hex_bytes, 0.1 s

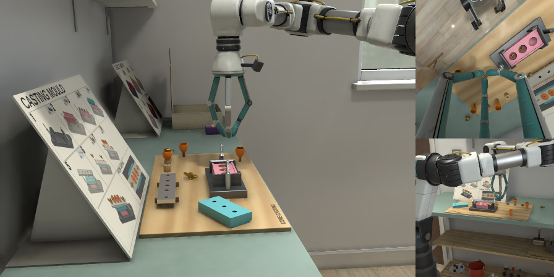R 49 225 1067, 0 100 1, -91 0 -42, 8, tips 0 -8 199, 9 5 199, -11 6 199. Base. Camera 334, 0 22 98, 100 2 0

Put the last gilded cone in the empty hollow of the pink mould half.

8DA8CA7C180080A6B3FFF800800800800800800800800800800800800
